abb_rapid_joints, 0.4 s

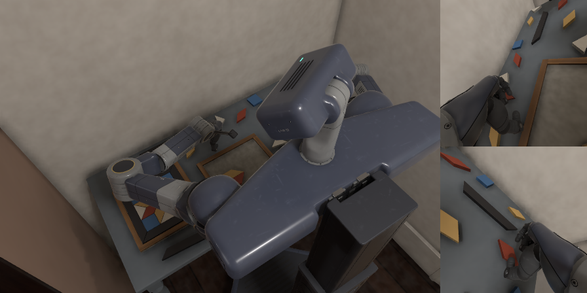R joints 88 50 -75 77 65 -59 -29, 473 -486 31, 0 0 -100, 99 13 0, 23, tips 16 20 107, 16 74 108, 6 43 74, -10 40 66, -21 39 60. L joints 25 75 -107 86 56 -40 34, 510 -8 45, -2 1 -100, -73 68 2, 24, tips 16 -20 107, 16 -74 108, 6 -44 74, -10 -41 64, -22 -40 59. Torso joints 608. Base. Camera -238 335 1133, 54 -25 -81, -52 -85 -8
T_ROB_R: MoveAbsJ [87.7,50.2,-75.1,76.7,64.9,-59.0,-29.2], vmax, fine, tool0;
T_ROB_R: g_MoveTo 23.5;
T_ROB_R: Set_thumb [16.1,20.1,106.6];
T_ROB_R: Set_index [16.5,73.7,107.6];
T_ROB_R: Set_middle [6.0,43.4,73.9];
T_ROB_R: Set_ring [-10.0,39.9,66.2];
T_ROB_R: Set_little [-21.3,38.9,59.8];
T_ROB_L: MoveAbsJ [24.9,75.4,-106.6,86.0,56.3,-40.5,33.8], vmax, fine, tool0;
T_ROB_L: g_MoveTo 23.6;
T_ROB_L: Set_thumb [16.2,-20.2,106.7];
T_ROB_L: Set_index [16.4,-73.8,107.8];
T_ROB_L: Set_middle [6.1,-43.7,73.8];
T_ROB_L: Set_ring [-10.2,-40.6,63.8];
T_ROB_L: Set_little [-21.8,-39.6,58.8];
Set_torso [608.0];
Set_base [0.0,0.0,0.0];

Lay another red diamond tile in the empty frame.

T_ROB_R: g_MoveTo 23.7;
T_ROB_R: Set_thumb [16.1,20.0,106.6];
T_ROB_R: Set_index [16.4,73.9,107.7];
T_ROB_R: Set_middle [6.0,43.4,74.0];
T_ROB_R: Set_ring [-10.1,39.9,66.2];
T_ROB_R: Set_little [-21.0,39.0,59.9];
T_ROB_L: MoveAbsJ [17.5,74.5,-101.0,62.9,92.0,-37.5,-17.8], vmax, fine, tool0;
T_ROB_L: Set_index [15.9,-73.9,107.8];
T_ROB_L: Set_middle [6.2,-43.8,73.9];
T_ROB_L: Set_ring [-10.2,-40.6,65.2];
T_ROB_L: Set_little [-21.5,-39.6,59.2];
Set_base [-0.2,0.0,0.0];
